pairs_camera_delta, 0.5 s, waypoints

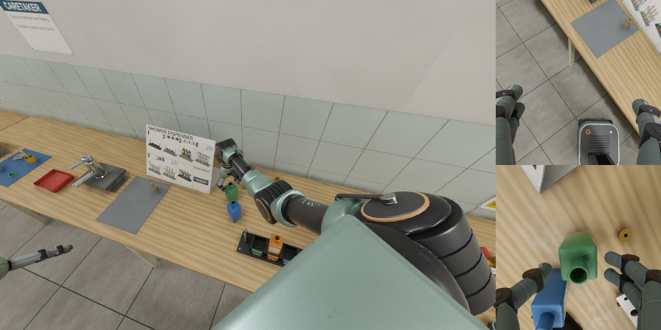R -85 96 898, 0 68 73, 74 -49 46, 63, tips 0 -41 146, 12 39 146, -12 39 147. L -504 238 420, -20 34 92, 82 -45 34, 126, tips 0 75 145, 12 -74 147, -12 -74 147. Base. Head -35 47. Camera 1677, 0 -68 -73

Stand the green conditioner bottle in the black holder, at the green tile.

R: position x=+1 y=+16 z=+15 rotation rx=+0.5 ry=-0.4 rz=-0.5 grip=+1 thumb thumb_x=+0 thumb_y=-1 thumb_z=+0 index index_x=+0 index_y=+1 index_z=+0 middle middle_x=+0 middle_y=+0 middle_z=+0 | L: position x=+0 y=+0 z=+0 | base forward=+0 left=+0 turn_left=+0.0
